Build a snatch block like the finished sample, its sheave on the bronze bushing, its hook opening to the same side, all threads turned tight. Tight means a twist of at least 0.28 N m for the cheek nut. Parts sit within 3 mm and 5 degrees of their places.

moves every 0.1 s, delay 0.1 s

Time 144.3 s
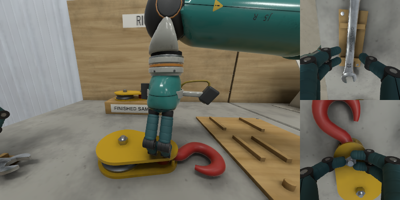C514 R508538295500600500466500406009t500485629i512509631m488512631e581487281 L416534288500600500506500600034t500526645i512475647m488475646e365460236 E504514

Rt500496500i500504500m500504500
Rt500493501i500510500m500507500
Rt500490501i500515500m500511500
Rt500489502i500517500m500513501
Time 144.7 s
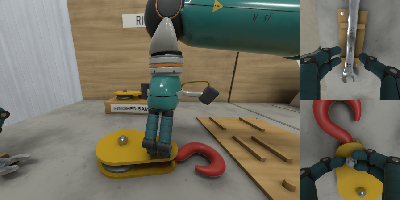C514 R508538295500600500466500406014t500482629i512511630m488514630e581487281 L416534288500600500506500600034t500526645i512475647m488475646e365460236 E504514

Rt500490502i500516500m500512501
Ri500512500m500511501
Ri500500501m500502500
R500501501t500493501i500500501
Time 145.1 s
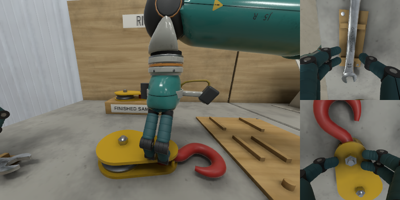C514 R508538295500600500466500406040t500471629i512529630m488527630e581487281 L416534288500600500506500600034t500526645i512475647m488475646e365460236 E504514

Rt500503500i500496500m500495500
Rt500506500i500495500
Rt500508498i500497499m500499499
Rt500509497i500496498m500497498
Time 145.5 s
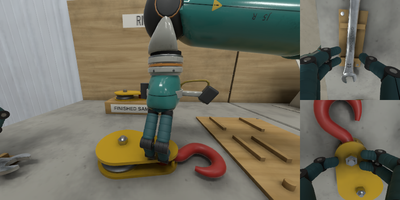C514 R508538295500600500466500406034t500473629i512525630m488523630e581487281 L416534288500600500506500600034t500526645i512475647m488475646e365460236 E504514

Rt500509497i500495498m500495498
Ri500495498
Rt500505499i500495499m500496499
Rt500494503i500502502m500503502
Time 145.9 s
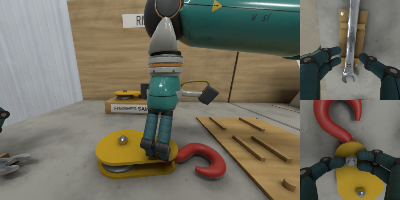C514 R508538295500600500466500406020t500483626i512520628m488519628e581487281 L416534288500600500506500600034t500526645i512475647m488475646e365460236 E504514

R500497500
R499490500
R499486500
R499492500
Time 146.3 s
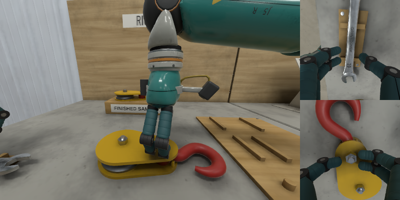C514 R508535295500600500466500406028t500477629i512522630m488522630e580486281 L416534288500600500506500600034t500526645i512475647m488475646e365460236 E504514

hold
R500500500
hold
R502494500 L499503500
R507481499e508483500 L498511502
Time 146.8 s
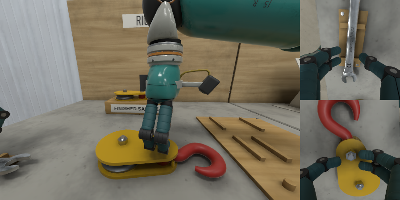C514 R507534295500600500466500406029t500476629i512522630m488522630e580485281 L416534288500600500506500600034t500526645i512475647m488475646e365460236 E504514

R519472499500504500500e519471497 L497517503
R538472499500512500500e535475489 L498516501
R553477499500518500500e548484480 L499512500
R560483499500518500500 L501508500
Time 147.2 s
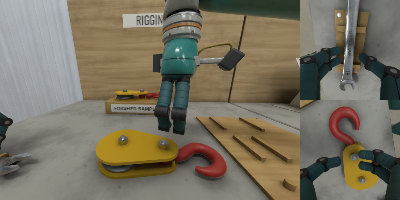C514 R514525295500600500461500408029t500476629i512522630m488522630e589476279 L415539288500600500506500600034t500526645i512475647m488475646e365462237 E504514

R561485499499517500500 L501505500
R560487498499517500500
R560487499500517500500
R561486499500517499500
